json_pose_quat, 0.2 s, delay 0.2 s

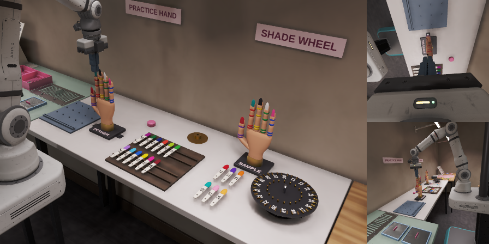R 498 105 1072, 0 0 -100, 100 0 0, 1. Base. Camera -358 -896 1558, 72 49 -49, 58 -82 4
{"arm": {"position": [0.498, 0.105, 1.072], "rotation": [0.002, 0.707, 0.707, 0.001], "gripper": 0.001}, "base": [0.000, 0.000, 0.000]}

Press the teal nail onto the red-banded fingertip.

{"arm": {"position": [0.498, 0.106, 1.064], "rotation": [0.002, 0.707, 0.707, 0.002], "gripper": 0.000}}
